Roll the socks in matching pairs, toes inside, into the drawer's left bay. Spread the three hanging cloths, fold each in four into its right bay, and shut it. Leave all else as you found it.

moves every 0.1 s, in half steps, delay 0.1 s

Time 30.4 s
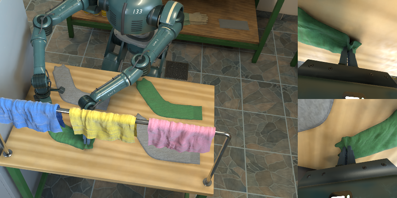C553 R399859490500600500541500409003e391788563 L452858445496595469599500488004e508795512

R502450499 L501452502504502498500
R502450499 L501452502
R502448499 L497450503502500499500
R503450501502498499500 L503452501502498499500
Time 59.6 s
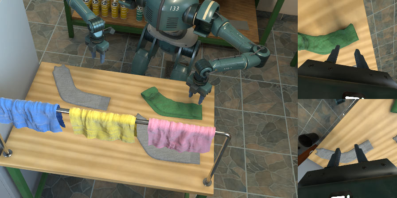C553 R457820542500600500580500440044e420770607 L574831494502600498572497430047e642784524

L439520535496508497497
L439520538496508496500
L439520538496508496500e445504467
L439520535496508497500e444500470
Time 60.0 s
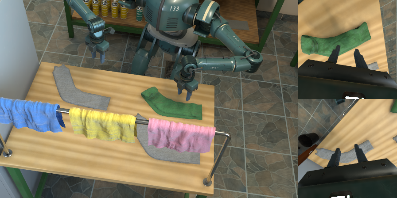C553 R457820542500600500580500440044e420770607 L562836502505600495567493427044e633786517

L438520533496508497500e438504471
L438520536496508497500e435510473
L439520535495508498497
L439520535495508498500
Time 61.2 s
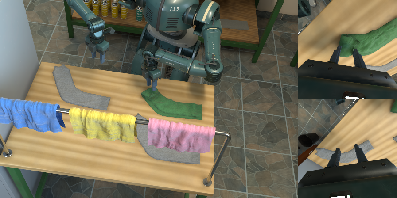C553 R457820542500600500580500440044e420770607 L524848524511598484554481418038e589793507

hold
hold
hold
L500502500
L499508498
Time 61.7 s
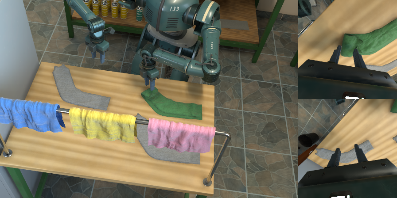C553 R457820542500600500580500440044e420770607 L523849524510598484554481418038e587793507

L499516498500502500500
L500520500
L500524500
L499524498
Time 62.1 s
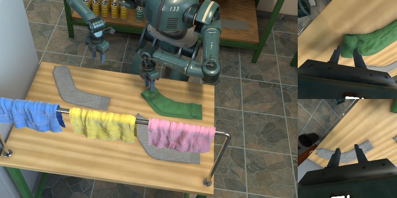C553 R457820542500600500580500440044e420770607 L523851524510598484553481417038e587795507

L499524498
L499522498
L499518498
L500510500
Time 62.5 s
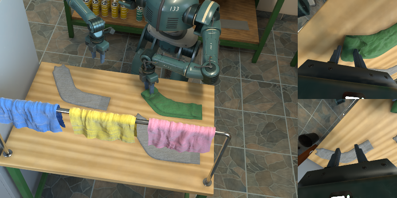C553 R457820542500600500580500440044e420770607 L522856524510598484553481417038e587797507

L500506500
L500502500
hold
hold
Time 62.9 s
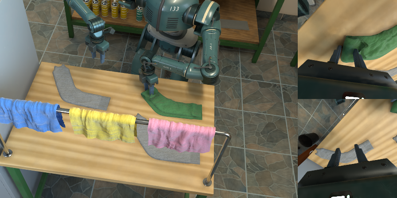C553 R457820542500600500580500440044e420770607 L522858524510598484553481417038e587798507

hold
L500502500
L500504500
L500506500
hold
L502504499
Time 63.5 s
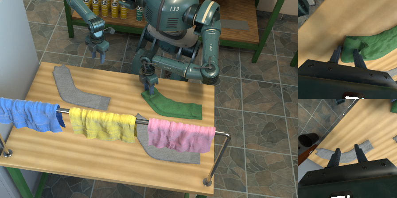C553 R457820542500600500580500440044e420770607 L522859524510598484553481417038e587798508

L501504497497500499496
L503504496496500497500
L504504495496500497497
L504504494496500497497
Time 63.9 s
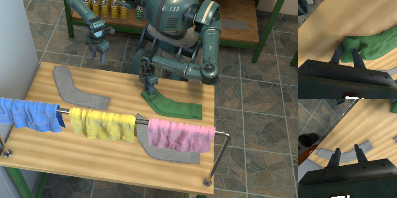C553 R457820542500600500580500440044e420770607 L523859523511598483553479418033e587798508

L504502494495500496497
L504502494495500496497
L504502494494500496497
L504502494494500496497
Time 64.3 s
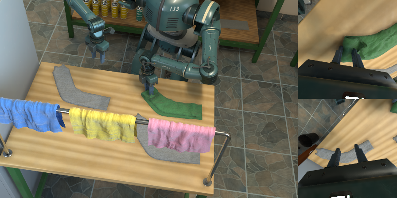C553 R457820542500600500580500440044e420770607 L523859523513597480552476418027e586798508

L504502494494500496497
L504502494493498495497
L504502496493498495497
L504504496493500495497
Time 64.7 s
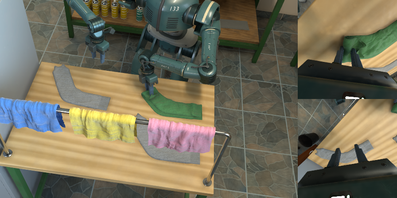C553 R457820542500600500580500440044e420770607 L524858522516596475552471420021e584798508

L503502496493500495497
L503502496491500496497
L502502495491500496497
L502502495493500495497
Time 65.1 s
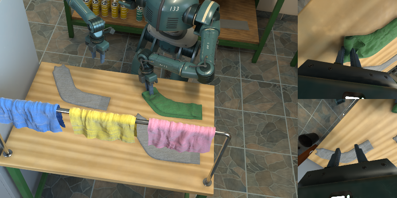C553 R457820542500600500580500440044e420770607 L524858521519593470551465421016e582797508

L503502496493500495497
L503502496490500494497
L503502496493500495497
L501502497496500497497
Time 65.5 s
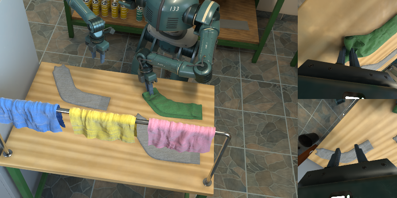C553 R457820542500600500580500440044e420770607 L524858521523591465549458424011e579797508

L501502497500500500497
hold
L500502500500500500497
hold
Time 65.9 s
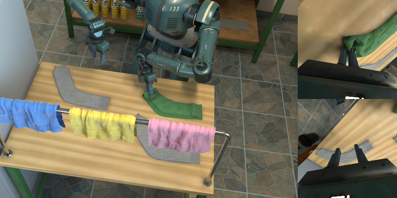C553 R457820542500600500580500440044e420770607 L525858520523590464549457424006e579797508

hold
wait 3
L500498500504500503500
L500494500510500506500e515482495
L502486499516500510500e527466491
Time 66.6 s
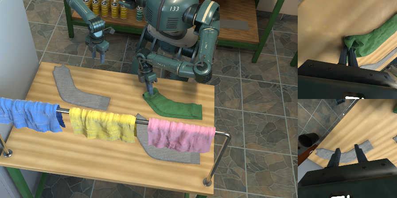C553 R457820542500600500580500440044e420770607 L525858520522591465549459424006e579797508

L501478497521500514500
L503474496524500517500
L504476494526500516500
L504480494526500516500
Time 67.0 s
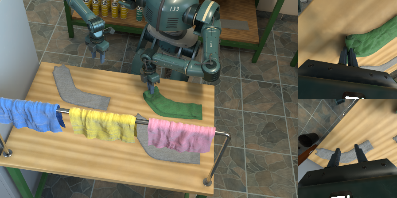C553 R457820542500600500580500440044e420770607 L525853520513597480553476418006e587792507

L504484494526500516500
L505488493526500516500
L504490491526500516500e550518506
L506490490526500516500
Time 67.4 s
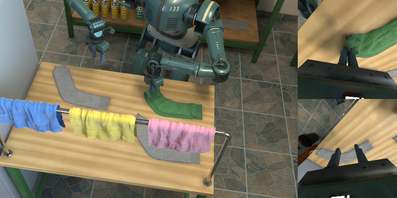C553 R457820542500600500580500440044e420770607 L526850518501600498554498416006e598792507

L508490489526500516500
L507490487527500518500
L507492487527500518500
L508494485524500517500
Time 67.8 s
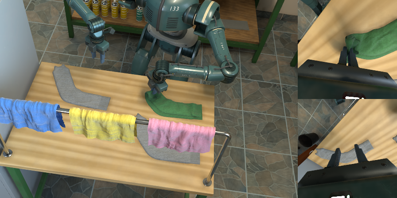C553 R457820542500600500580500440044e420770607 L528848516489598518553521418006e608796508

L508494485526500516500
L511494486526500516500
L510496484526500516500
L510500484526500516500
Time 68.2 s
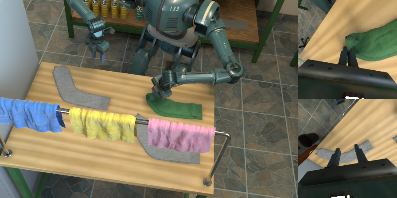C553 R457820542500600500580500440044e420770607 L530847513477591535549542423006e614798511

L510502484526500516500
L512506483524500517500
L513508482523498515500
L509506487517500512500
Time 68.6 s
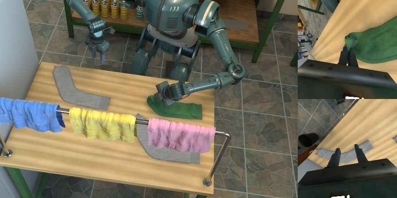C553 R457820542500600500580500440044e420770607 L532848509467580551543561433006e618802512

L504504491513500507500
hold
hold
L500500500
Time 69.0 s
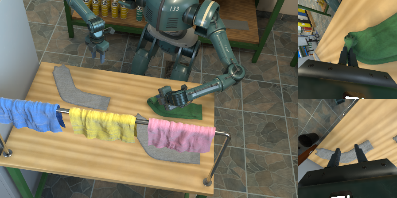C553 R457820542500600500580500440044e420770607 L533848507463574556540567438006e618804513

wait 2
L501500497
L503502496501500502500
L506504490504500503500
L509506487506500504500
L509508487
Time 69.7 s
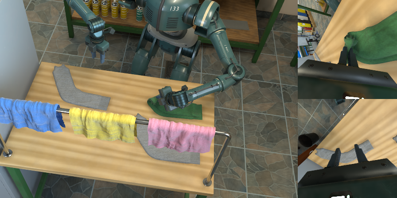C553 R457820542500600500580500440044e420770607 L534849506463573557540568438006e618805513

L509512487504500503500
L507516487504500503500
L506518490
L505516493
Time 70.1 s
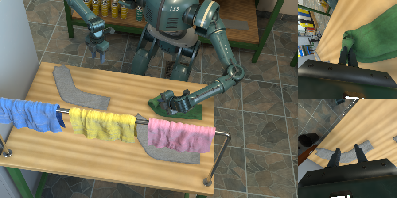C553 R457820542500600500580500440044e420770607 L536851503461571559538571440006e618806514

L504512496
L501506497
L499502498
hold
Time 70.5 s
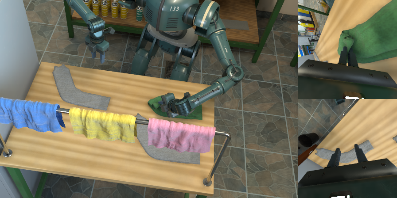C553 R457820542500600500580500440044e420770607 L536854502461571559538571441006e617807514

hold
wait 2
L501500502499500498500
L499500503499500498505
L499500503497500499500
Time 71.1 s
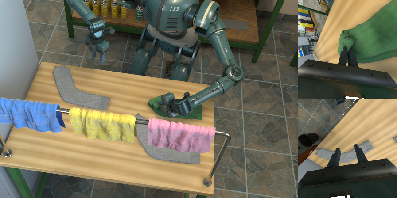C553 R457820542500600500580500440044e420770607 L536854502462571559539570440007e617807514

L496498502496500497500
L498498501496500496500
L499496503496500496508
L501496502495500498500
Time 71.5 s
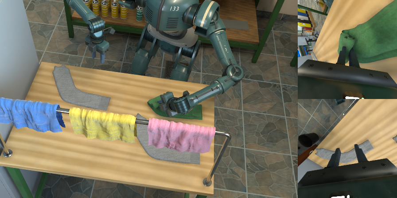C553 R457820542500600500580500440044e420770607 L536853503463573557540568439015e617806514

L500496500495500498505
L500496500496500496500
L501496497496500496500e500486496
L505496493494500496500
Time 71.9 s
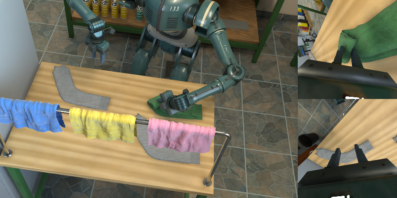C553 R457820542500600500580500440044e420770607 L536852503465576555542565436024e618805513

L509496487491500496504
L512496483490500494500
L513496478490500494500
L512494480490500494500
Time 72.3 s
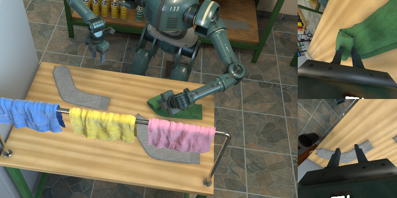C553 R457820542500600500580500440044e420770607 L538851500468581550544559432028e618803513

L511492486490500494505
L505484493487500491500
L503478496480500488503
L500470500477500485500
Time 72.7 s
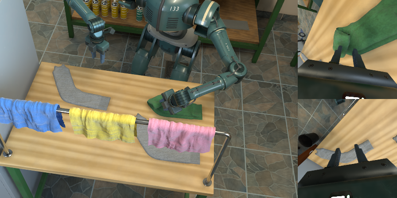C553 R457820541500600500580500440044e420770607 L540849497473587542547550427036e619800512

L498464501477500485503
L497468504477500485500
L496476506477500485500
L496488509476498483500
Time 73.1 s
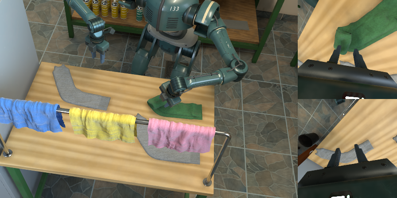C553 R457820542500600500580500440044e420770607 L539842498483595526552531420039e618795511

L495496512478494482503
L491500518476492483500
L491504522476492483500
L489504528476492483500
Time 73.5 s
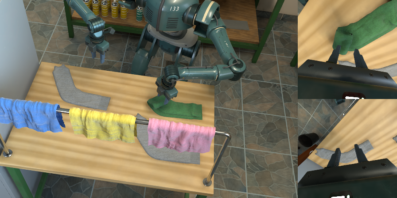C553 R457820541500600500580500440044e420770607 L538842501494599509558510419042e615792510

L489504532478490482500e463486489
L489506535478490482500
L487508536478492484503
L489506528485494488500
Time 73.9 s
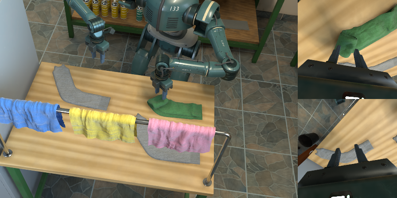C553 R457820542500600500580500440044e420770607 L535843507507599492563489423042e607790508

L494504519489496492500
L497502508
L500502504
hold
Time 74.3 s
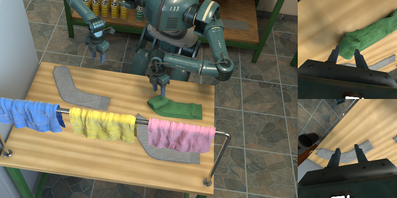C553 R457820542500600500580500440044e420770607 L534843511512598485564481426045e601789507

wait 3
L497504499499502498500
L494510496499504498500
L490518494499506498500
L487522491499508498497
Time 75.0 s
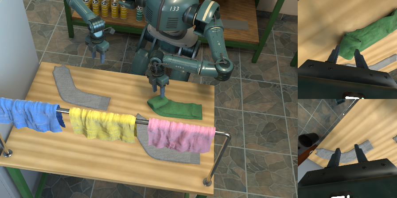C553 R457820542500600500580500440044e420770607 L533845511513598485563480425045e600790507

L487526493499510498500
L490528494497510499500
L496532496497508499500
L496530497497506499500
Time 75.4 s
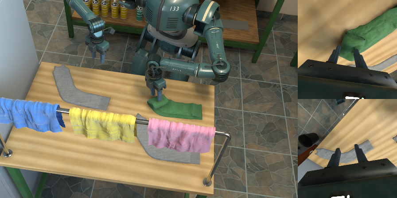C553 R457820542500600500580500440044e420770607 L531851509513598483557478421042e598792507

L500530500
L500528500
L500522500
L500514500
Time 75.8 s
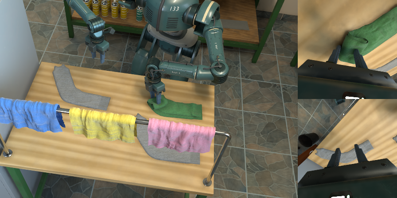C553 R457820542500600500580500440044e420770607 L531857509513597482556477420042e597795507

L500508500
L500504500
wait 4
L500504500
hold
hold
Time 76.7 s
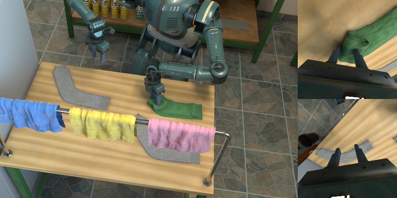C553 R457820542500600500580500440044e420770607 L531858509513597481556477420042e597796507

hold
L502504499500500500497
L504504498499500498500
L504504496496500497497
L503502496496500497500
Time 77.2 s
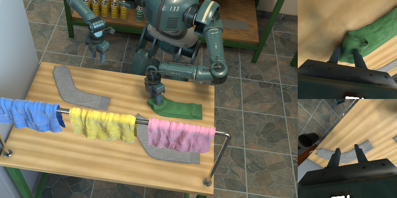C553 R457820542500600500580500440044e420770607 L531858508514597480556476421037e597796507

L503504496496500497497
L504504495495500496500
L504502496496500496497
L504502496496500496500
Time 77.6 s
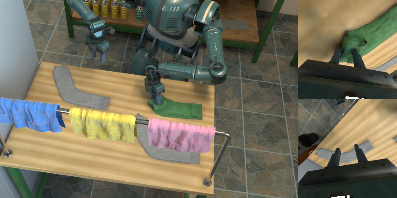C553 R457820542500600500580500440044e420770607 L532858508517596477555471422031e596796507

L503502496494500496497
L503502496493500495500
L504502496493500495497
L504502494493500495500
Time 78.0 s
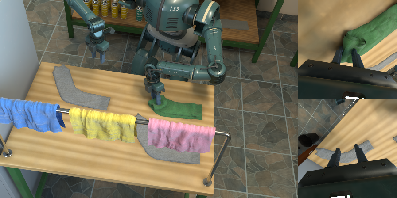C553 R457820542500600500580500440044e420770607 L532858507520594472554466423026e594796507

L503502496493500495497
L503502496493500495500
L503502496493500495497
L504502496493500495500
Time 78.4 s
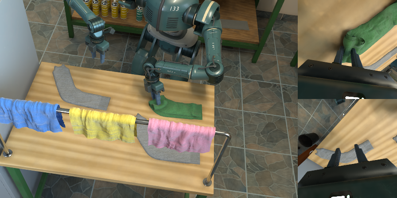C553 R457820542500600500580500440044e420770607 L533858506523592468553460425021e592795507

L503502496493500495497
L503502496493500495500
L503502496494500496497
L503502496496500497500
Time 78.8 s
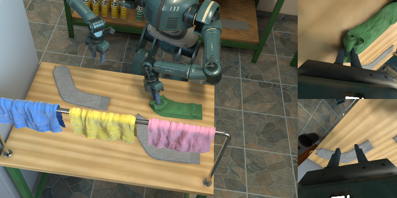C553 R457820542500600500580500440044e420770607 L533858506526589463551454427016e590795507

L501502497499500498497
hold
L500502500500500500497
hold
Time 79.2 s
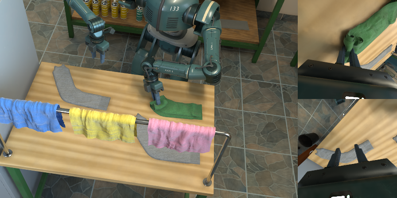C553 R457820542500600500580500440044e420770607 L533858506527588462551453428012e589795507

L500502500500500500497
hold
L502504499500500500497
hold
L500504500
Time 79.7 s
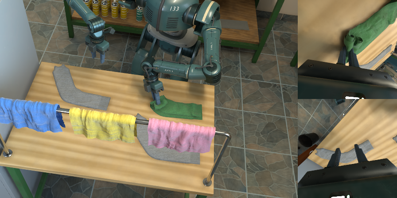C553 R457820542500600500580500440044e420770607 L533858506527588461551453428010e589795507

hold
L500500500504500503500
L502496499507498505500
L503488496512494510500
L503480496518490513500
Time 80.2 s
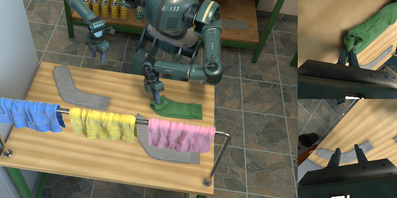C553 R457820542500600500580500440044e420770607 L533857505526590465553456427010e590795507

L504476496522490518500
L507474496523490520500
L509478495523488520500
L507482496522488518497
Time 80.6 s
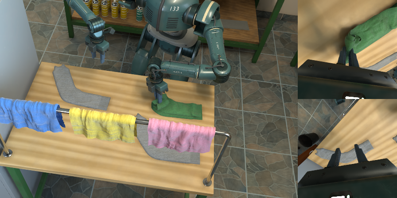C553 R457820542500600500580500440044e420770607 L535852505516597481563475426009e599794507

L509486495521486519500
L509486495517484520500
L511488495516482523500
L512490496516482523500
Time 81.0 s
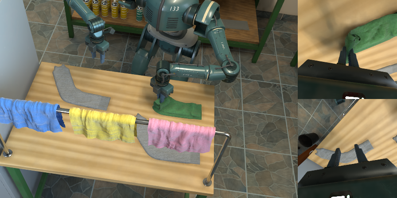C553 R457820542500600500580500440044e420770607 L536849504502600496572495431008e609794508

L514492493517482520500
L514492493517482520500
L514492493517482520500
L517492494516482523500
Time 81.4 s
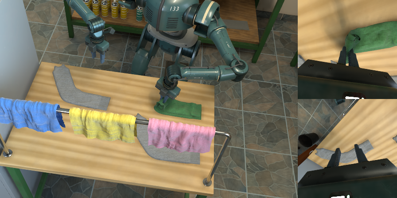C553 R457820542500600500580500440044e420770607 L540847502487599507580515442008e619795512

L517494494516482523500
L517494494515482521500
L517496494515482521500
L519498493514480522500
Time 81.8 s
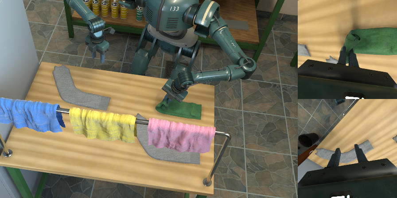C553 R457820542500600500580500440044e420770607 L543845501470594515583534455008e629796516

L519498493509480522500
L521500492509480522500
L521502492509478522500
L523506493507478523500
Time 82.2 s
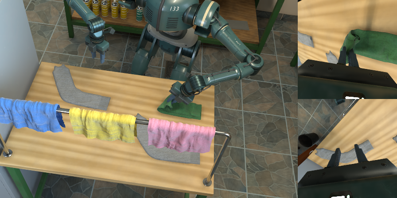C553 R457820542500600500580500440044e420770607 L547845499452587516581550470008e639796523

L523506493507478523500
L522506491507480523500
L519504493506484517500
L513504495504488512500
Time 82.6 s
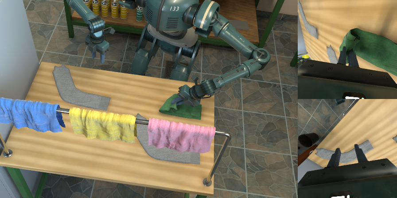C553 R457820542500600500580500440044e420770607 L552847497437577512575564485008e648795531

L505502497
L502502499502498504500
L500500500
hold
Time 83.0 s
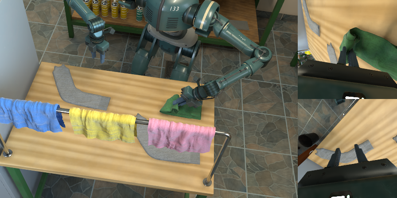C553 R457820542500600500580500440044e420770607 L553847497433574510573567488008e651794533

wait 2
L502500499
L506500499501498502500
L513502498501496506500
L514504497502496508500
